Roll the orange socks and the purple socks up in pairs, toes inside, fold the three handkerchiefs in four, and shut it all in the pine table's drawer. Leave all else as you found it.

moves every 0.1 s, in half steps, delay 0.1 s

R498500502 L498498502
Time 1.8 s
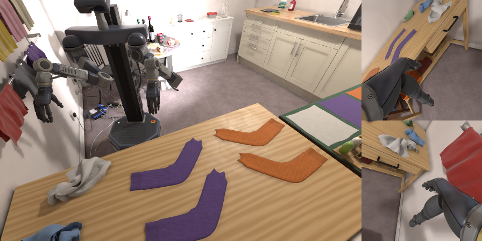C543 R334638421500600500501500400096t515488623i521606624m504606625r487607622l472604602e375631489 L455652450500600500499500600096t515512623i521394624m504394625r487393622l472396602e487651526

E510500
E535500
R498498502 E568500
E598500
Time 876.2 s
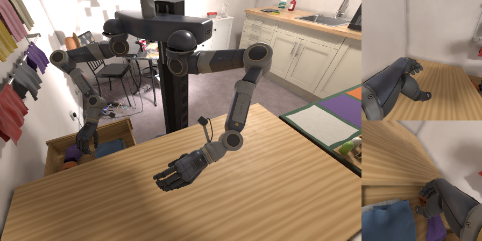C543 R385667384494598479475478406031t515524624i521570625m504570625r488571622l472572609e344589469 L484626325423562513543537582069t515495625i521411625m504411626r487410622l473412610e567564395

R491458529504480499500t500497500i500503500m500502500r500502500l500503500e488428525
R489460530503482500500i500502500e493426525
R489462530503482500500t501497500i500502500m500502500r500502500l500503500e497430527
R492464527503480498500m500502500r500502500
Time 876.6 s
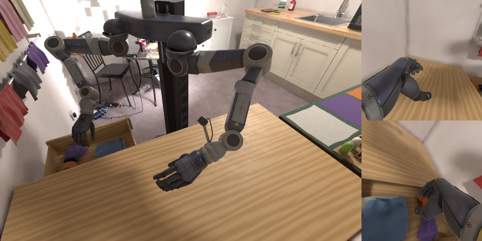C543 R383658390497598481489481403036t514521624i521573626m504572625r488573622l472576609e342574475 L484626325423562513543537582069t515495625i521411625m504411626r487410622l473412610e567564395

R493468522503482498500i500501500
R495482513502490499500t500499500
hold
hold
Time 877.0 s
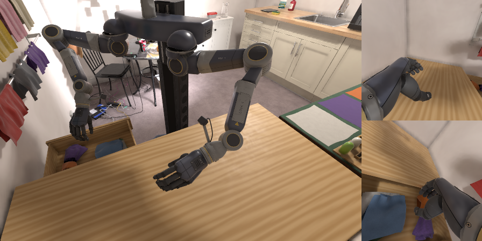C543 R382653394500598482499482402039t515520624i521574626m504574625r488575622l472577609e342563480 L484626325423562512543537582069t515495625i521411625m504411626r487410622l473412610e567564395

hold
hold
R493496517501494502500i500499500r500498500l500498500
R485496530503488500500t500505500i500497500m500499500
R487496524t500502500i500498500m500498500e497498531
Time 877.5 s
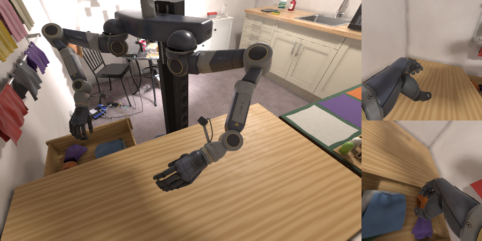C543 R381653396499599483502483401039t515519624i521574626m504574625r488574622l472576609e342561481 L484626325423562513543537582069t515495625i521411625m504411626r487410622l473412610e567564395

Rt500506499i500497499e492530530
Rt500499500i500501500e491542529
Ri500501500e494548526
Re494554533
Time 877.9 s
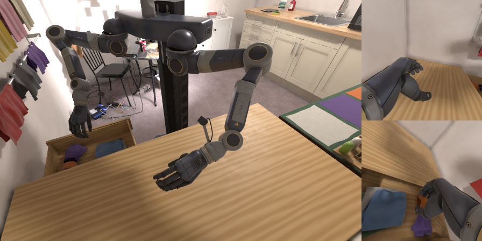C543 R380652398500599484504484401034t515523624i521572625m504572625r488573622l472575609e341565488 L484626325423562512543537582069t515495625i521411625m504411626r487410622l473412610e567564395

Re497560534
Re500562534
R500500503e504568534
R496500508500498500500t500501500r500498500l500498500e507556534
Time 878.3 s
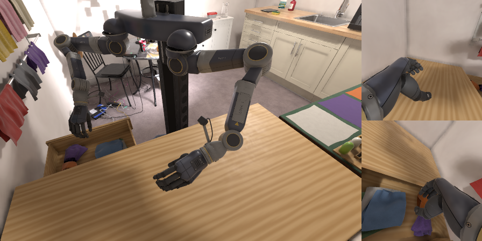C543 R380652398500599484504484401036t515522624i521572625m504572625r488573622l472575609e341578495 L484626325423562512543537582069t515495625i521411625m504411626r487410622l473412610e567564395

R489496522500492500500t500507499i500496499m500498499
R482494540501488502500t500504500i500496500m500496500r500496500l500496500
R477494548501486502500t500504500i500498500m500499500
R478494542502488499500t500498501i500501501r500499500l501499500
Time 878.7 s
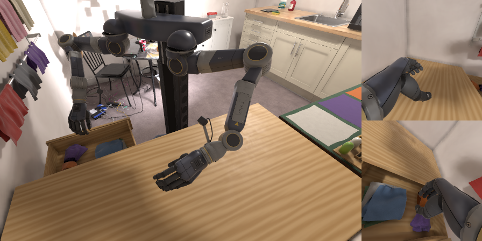C543 R377652404501599484510484402028t515526624i521569625m504570625r488570622l472572609e342579503 L484626325423562512543537582069t515495625i521411625m504411626r487410622l473412610e567564395

R486496525t500502500i500499500m500499500l501499500e505468514
R496498508500498500500t500499500i500499500m500499500e503526525
Rt500504499i500497499l500499500e504554524
Rt500499500i500499500m500499500r500499500e506554523
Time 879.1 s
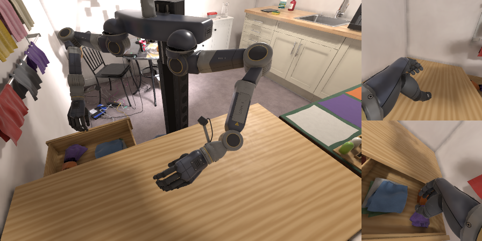C543 R375651408502599485514485402028t515526624i521569625m504569625r488569622l473571609e343573507 L484626325423562512543537582069t515495625i521411625m504411626r487410622l473412610e567564395

Re510562525
R499498508500498500500i500501500m500501500r500498500l500498500e513552525
R487498526502494499500t500506499i500498500m500499500r500498500e509498530
R479496544503488500500t500503500i500496500m500496500r500497500l500497500
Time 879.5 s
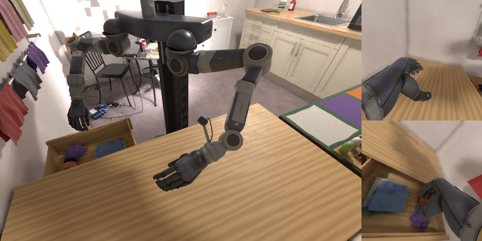C543 R374651409502599485516485402028t515526624i521568625m504569625r488568622l473570609e345585513 L484626325423562512543537582069t515495625i521411625m504411626r487410622l473412610e567564395

R474496550501486502500t500504500i500498500m500499500r500497500
R476498549500488500500t500498501m500499500r500499500l500499500
R475502552496488498500t500499500i500499500r500497500l500497500
R477506555490490497500t500506498i500496499m500497499r500496500l500495500
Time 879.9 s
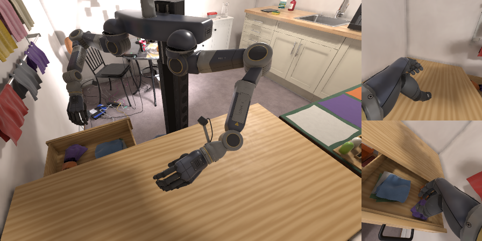C543 R369651420503599486524486404022t515529624i521565625m504567625r488565622l472568609e348578522 L484626325423562513543537582069t515495625i521411625m504411626r487410622l473412610e567564395

R475512559489490495500t500504500i500496500m500495500r500496500
R475518559490490497500i500497500r500496500l500496500e561560562
R477522558490490497500i500498501m500496501r500497500e559554549
R477526555490490497500t500502500i500496500m500496500r500496500l500496500e558550540
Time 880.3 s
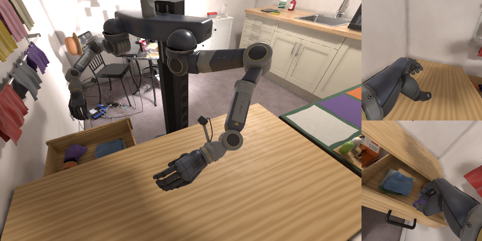C543 R364654432508597479530477407014t515533624i521561625m504563625r488560622l472562609e361591539 L484626325423562512543537582069t515495625i521411625m504411626r487410622l473412610e567564395

R476528553489490498500t500504500i500496500m500495500e552546529
R478530549490490497500i500495500m500495500r500495500l500494500
R483532541490490497500t500504500i500496500m500495500r500495500l500494500
R487534534488492496500t500504500i500495500m500495500r500495500l500495500
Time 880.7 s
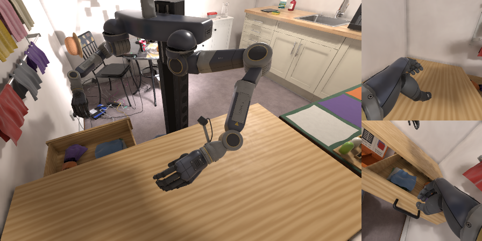C543 R359660443512595471536469412006t515536624i521557625m504557625r488556622l472557609e373602546 L484626325423562512543537582069t515495625i521411625m504411626r487410622l473412610e567564395

R490538527485494493500t500504500i500495500m500495500r500496500e520526501
R492544523481498491500t500504500i500496500m500496500e505510497
R493550522481500491500t500504500i500497500e503512493
R494552519480500492500t500503499i500497499m500499499e509530489
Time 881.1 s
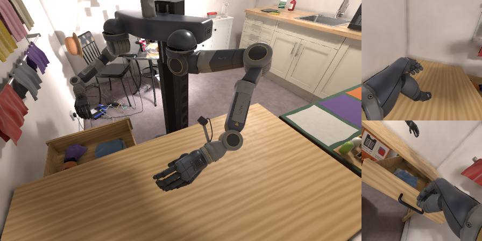C543 R357669448518590460537456418000t515540624i521552626m504551625r488551622l472553609e378608546 L484626325423562512543537582069t515495625i521411625m504411626r487410622l473412610e567564395

R494552516479500491500t501511496i499492497m500497498e512544479
R498552511481500491500t502517494i499490496m500495498e513550474
R501550504485500493500t501507498i500495498m500498500e509546471
R501548502487500495500t501503499i500497499m500500501e505540469
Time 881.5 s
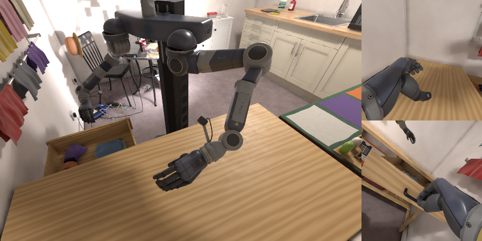C543 R357680450524581447533442426000t515543624i521551626m504549625r488551622l472553609e380617542 L484626325423562512543537582069t515495625i521411625m504411626r487410622l473412610e567564395

R501544502487500495500t500501499i500497499
R503544500488500494500t500502499
R504540499489500495500m500499499
R503532500490500497500
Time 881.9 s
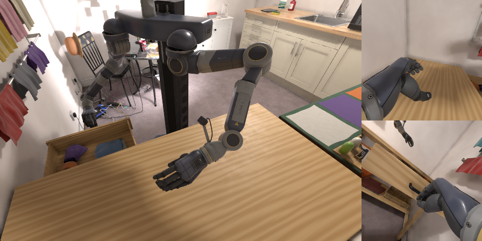C543 R357690449527575439530433432000t515541624i521551626m504550625r488551622l472553609e381625534 L484626325423562512543537582069t515495625i521411625m504411626r487410622l473412610e567564395

R501516502493500497500
R501504502
hold
hold
R504500495
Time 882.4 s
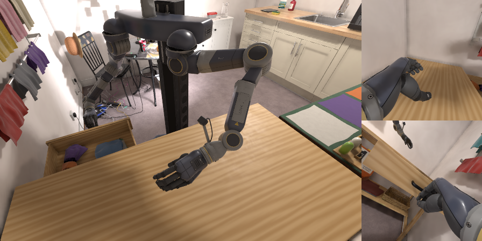C543 R357693449528572436529430435000t515541624i521551626m504549625r488551622l472553609e381629530 L484626325423562512543537582069t515495625i521411625m504411626r487410622l473412610e567564395

R506500491
R508500487t501504499
R508498484e496498501
R508498484e494498499
